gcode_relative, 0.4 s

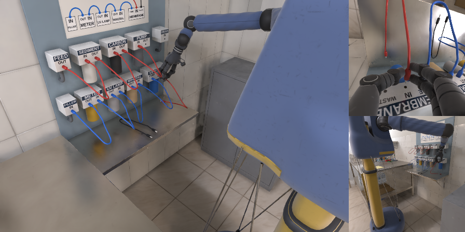R 890 -232 988, 21 35 -91, -13 93 33, 7, tips 0 -14 176, 15 14 178, -15 16 178. Base. Camera -124 678 1644, 58 -58 -57, -69 -73 4

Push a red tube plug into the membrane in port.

G91 G1 X0.0 Y0.0 Z0.0 A0.0 B0.0 C0.0 S0.0
